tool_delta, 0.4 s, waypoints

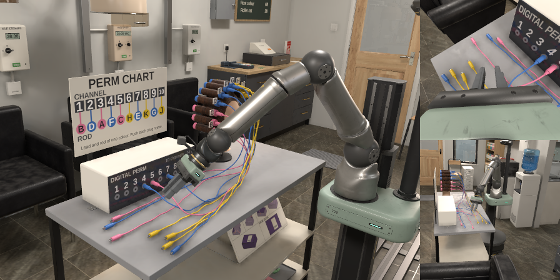R -108 530 1055, -67 71 -22, -32 -1 95, 22. Base. Camera 1429, 1 32 95, 100 -4 0

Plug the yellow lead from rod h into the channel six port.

R501465511526500475500 B500500500
